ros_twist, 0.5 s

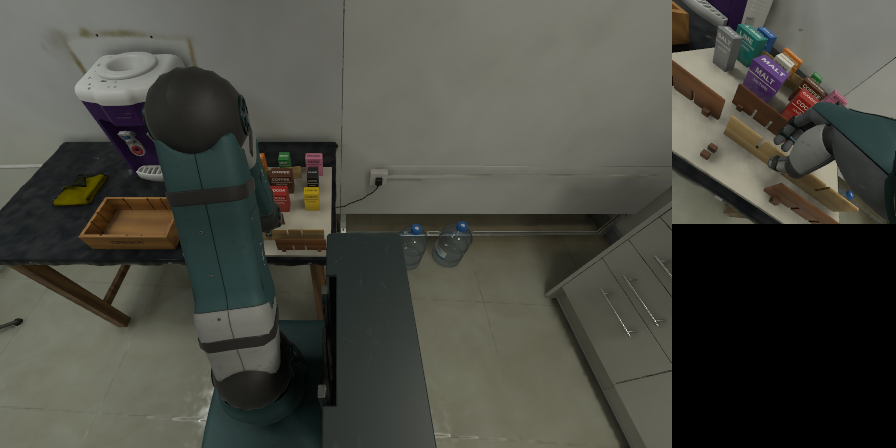R 141 -430 828, 11 0 -99, 0 -100 0, 18, tips 15 30 124, 24 63 125, 6 63 125. Base. Head -90 52. Camera -60 98 1533, 0 -61 -79, -100 0 0

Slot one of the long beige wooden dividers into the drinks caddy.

twist: {linear: {x: 0.000, y: 0.000, z: 0.000}, angular: {x: 0.00, y: 0.00, z: 0.00}}
gripper: {position: 0.000}
thumb: {thumb_x: 0.000, thumb_y: 0.015, thumb_z: 0.000}
index: {index_x: 0.000, index_y: -0.016, index_z: 0.000}
middle: {middle_x: 0.000, middle_y: -0.016, middle_z: 0.000}
cmd_vel: {linear: {x: 0.000, y: 0.000}, angular: {z: 0.000}}
head: {pan: 0.00, tilt: 0.00}
